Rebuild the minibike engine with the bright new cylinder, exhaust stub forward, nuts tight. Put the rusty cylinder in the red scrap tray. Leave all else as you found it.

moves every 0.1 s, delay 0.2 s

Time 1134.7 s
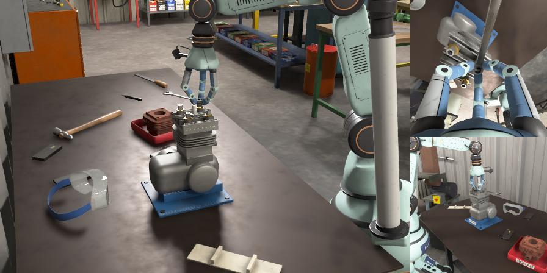C525 R495612559495600496592506540015t500483646i514507646m488506646e583539549

R501500498502500502500t501517492m508493496
R501501498504500504500
R501501498505500504500
R501501499504500504500
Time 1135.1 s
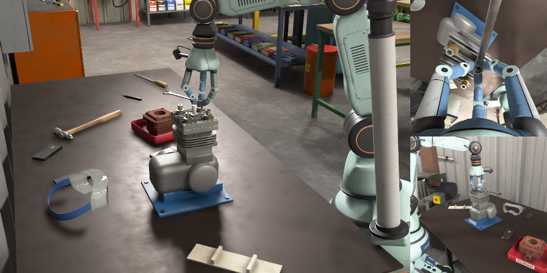C525 R495612559494600497592507540015t500483646i514507646m488506646e584539548

R500501499503500503500
R500501499
R500501500
hold
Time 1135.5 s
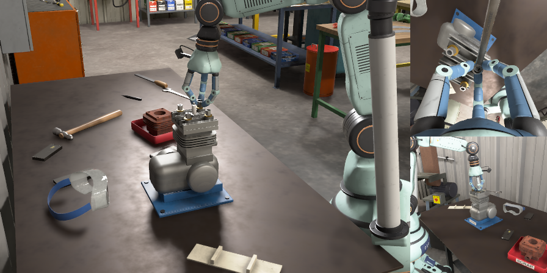C525 R495613559489599503591509540015t500483647i514507646m488506646e587538548

hold
hold
R500502500
R500505500
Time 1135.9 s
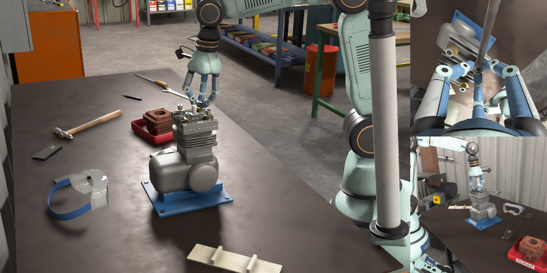C525 R495613559488599503591509540015t500483647i514507646m488506646e587538548

Rt501517491m507493496
hold
R500500500501500501500
hold
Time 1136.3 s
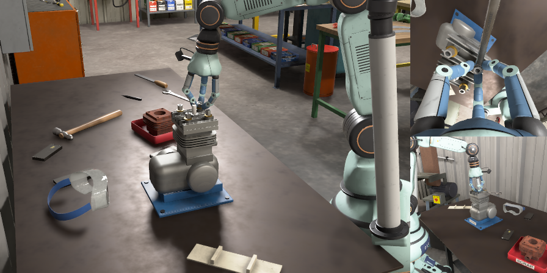C525 R495614559488599503591509540015t500483647i514507646m488506646e587538548

hold
R500500500500500500500t501513493i488490492m505495497
Rt500505498i496496498m502498499
Rt500499500i501500500m499500500
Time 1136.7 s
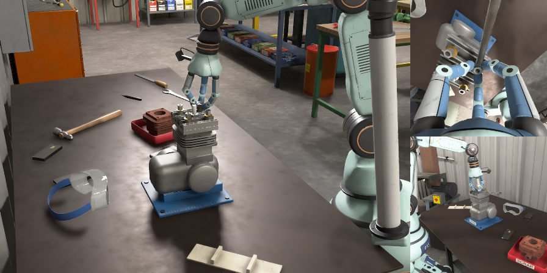C525 R495614559488599504591510540015t500483647i514507646m488506646e587538548

Rt500497500i503501500m497502500
Rt500496500i504502500m496502500
hold
hold
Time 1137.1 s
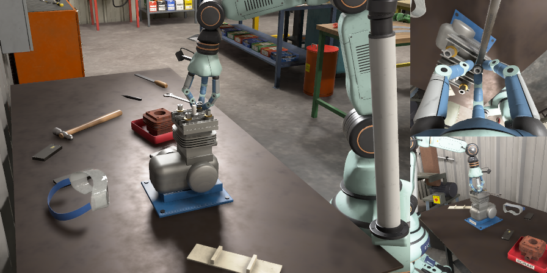C525 R495615559488599504591510540019t500480647i515508647m486507646e587538548

Ri502501500m497502501
Ri501501500m498503501
Ri501501500
Rm499502500
Ri500501500
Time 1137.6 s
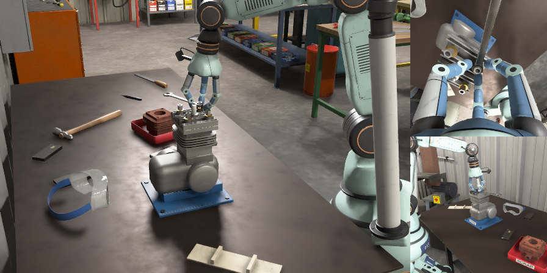C525 R495614559488599504591510540027t500478647i519510647m482509646e588538548

hold
R500498500
R500492500
R499486500500498500500t500495500i505503500m495503500
R497485501501491499500t500483500i515509500m485509500
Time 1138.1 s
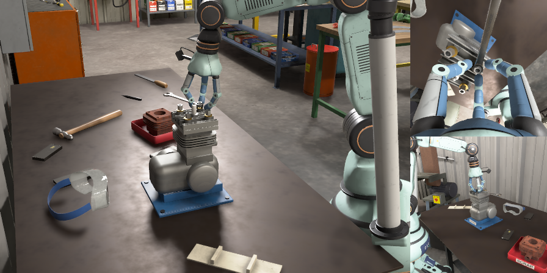C525 R495614559488599504591510540028t500478647i519511647m481511647e588538548

R493487502502481498500i515509500m485509500
R489494503503467498500
R485498505504456497500
R482500506505450497500
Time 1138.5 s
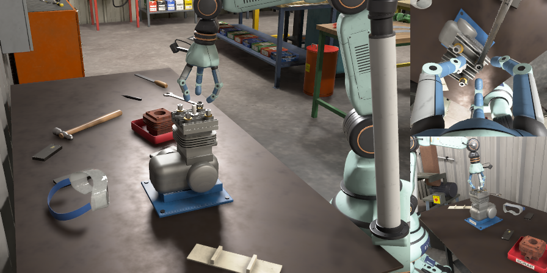C525 R493608560489599504580507559057t500463647i531518647m469518647e586538548

R481501505505446497500
R481501505504444497500
R482501506504445497500
R481501507503444497500
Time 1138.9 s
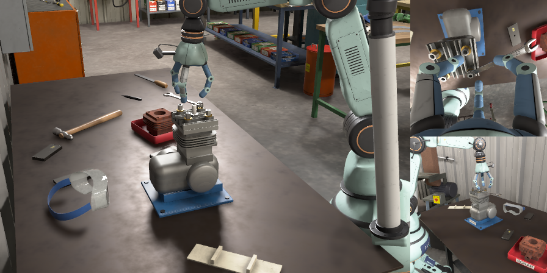C525 R485608562492600503517498599063t500461647i534520647m466520647e578541549

R481501506503445497500
R481501506503445498500
R481501506502443498500
R481501506502445498500
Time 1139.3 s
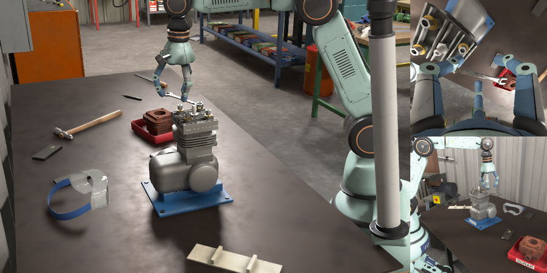C525 R476608565495600502430495571064t500461647i534520647m466520647e565547551

R481501506502445498500
R481501506501444498500
R482501505501445498500
R483501505501449498500
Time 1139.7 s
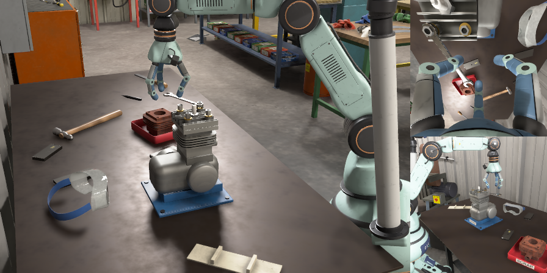C525 R469608568497600502400497506064t500461647i534520647m466520647e557551552

R486502504500457499500
R491511503500471499500
R496519502500486500500
R498521500500495500500
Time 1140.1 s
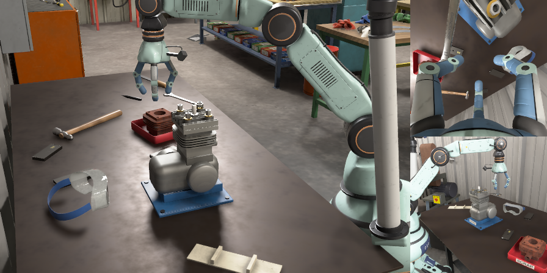C525 R462611570500600501422500438064t500461647i534520647m466520647e547560554

R499516500
R500509500
hold
R500500500
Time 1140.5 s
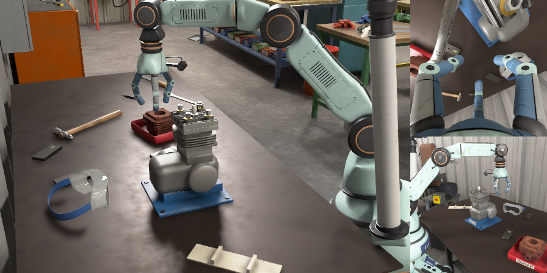C525 R461617570500600501425500434064t500461647i534520647m466520647e547560554

hold
R500500501500501500500
R503500508500507500500
R507500516500514500500
R511500522500521500500
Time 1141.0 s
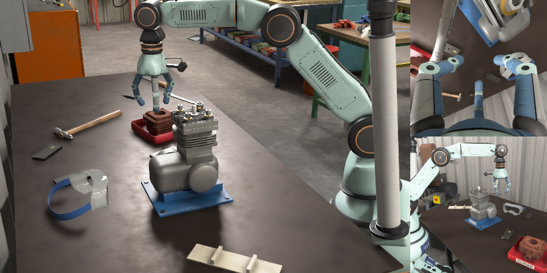C525 R461618570500600501424500435064t500461647i534520647m466520647e547560554

R516500526500526500500
R521500528500529500500t500498500
R527500529500532500500
R533500527500535500500
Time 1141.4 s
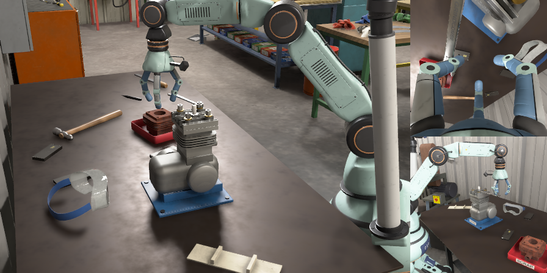C525 R466618579500600501408500460063t500462647i534520647m466520647e550557557

R537500523500537500500t500496500
R542500518500539500500t500495500
R546500512500539500500t500494500
R549500505500540500500t500492501
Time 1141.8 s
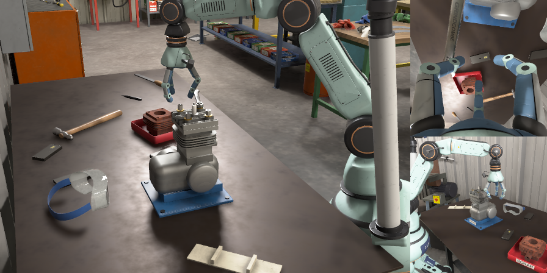C525 R482618591499600501402499518062t500463646i534520647m466520647e565548559

R550501498500540499500t500489502
R548502490500538499500t500487503
R546502484500538500500t500485503
R542502478500536500500t500482503
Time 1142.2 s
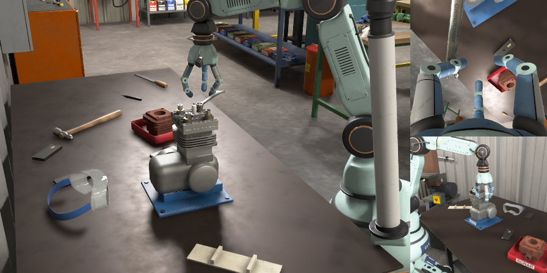C525 R499617593499600500424499566059t500468644i534520647m466520647e577542555

R536502475500533499500t500480503
R530503472500530499500t500478503
R525503471501527499500t500477503
R520503472501522499500t500475503
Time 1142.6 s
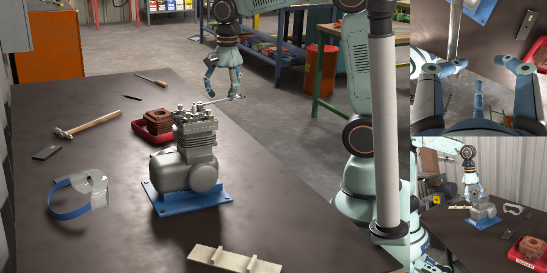C525 R516617586499600500470500595058t500469644i534520647m466520647e592537548

R515503475500517499500t500473503
R508503483500509500500t500472503
R503504490t500471502
R501504492501499499500t500472502
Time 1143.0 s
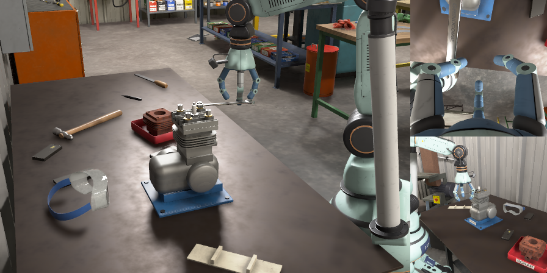C525 R524617577499600500505500600059t500467645i534520647m466520647e602536543

Rt500472501
Rt500472501
hold
Rt500473500
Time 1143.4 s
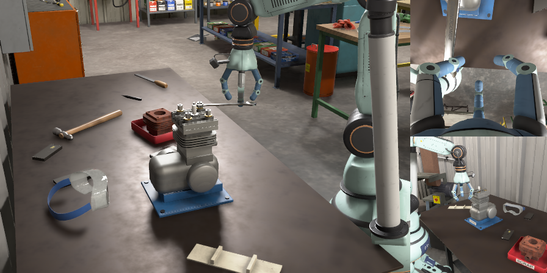C525 R524617577499600499509501600062t500462647i534520647m466520647e603535543

hold
R501504490502501500500
R504504482502508500500
R506503478502512499500
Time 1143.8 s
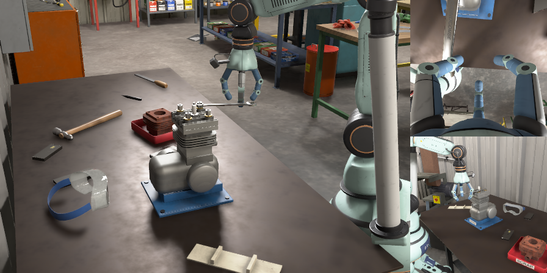C525 R525617577499600499508501600064t500459647i534520647m466520647e603535543

R503503482501508499500
R500504489
hold
hold
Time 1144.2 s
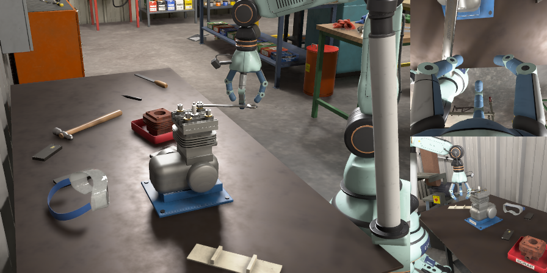C525 R527617572499600499522501598065t500459647i534520647m466520647e606535542

R501503483502507499500t500477500
R503503476502513499500
R502503479502509500500
Rt500478500
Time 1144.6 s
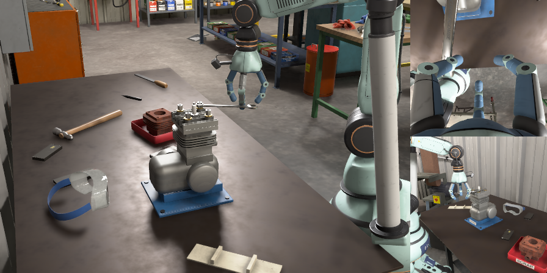C525 R527617571499600499527501596065t500459647i534520647m466520647e607535542

R498504491501499499500
hold
R498503491501500499500t500478500
R499503483502506499500
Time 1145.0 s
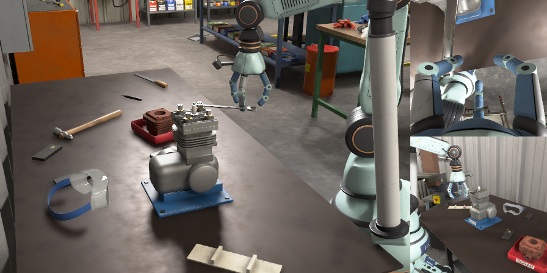C525 R528617568499600499536501593064t500460646i534520647m466520647e609535542

R500503476502512499500t500478500
R499503480501509499500
R498503487501502499500
hold
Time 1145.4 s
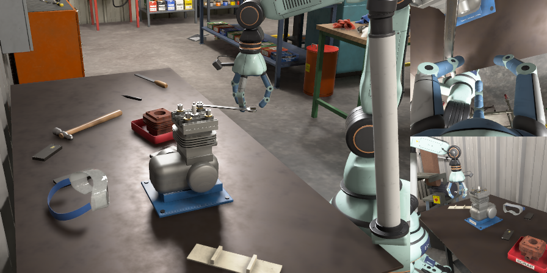C525 R529617564499600500546501589063t500462646i534520647m466520647e611535543

R497503491t500475501
R497503490501499499500
R497503482501506499500
R497503475501511499500t500474502
